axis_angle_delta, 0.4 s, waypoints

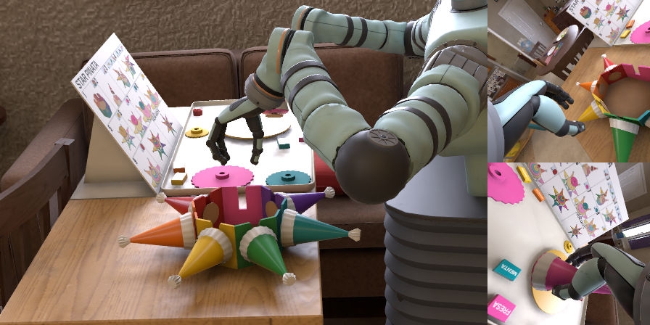R 490 -367 121, 2 -26 -96, 99 13 -1, 41, tips 13 13 105, 18 67 105, 3 65 105. L 394 278 223, 0 0 -100, -100 5 0, 36, tips 13 -15 105, 18 -64 105, 3 -64 105. Base. Camera 39 1453 716, 26 -89 -38, -96 -26 -7

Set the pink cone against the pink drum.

right position: -1.7 14.7 1.0; rotation: 0.99 0.14 0.03 24.0; gripper: 2.6; thumb: 0.1 1.6 -0.3; index: 0.0 -1.0 -0.1; middle: 0.0 -0.5 -0.1
left position: 0.0 0.0 0.0; thumb: 0.0 0.1 0.0; middle: 0.0 0.0 0.0
base: 0.0 0.0 0.0
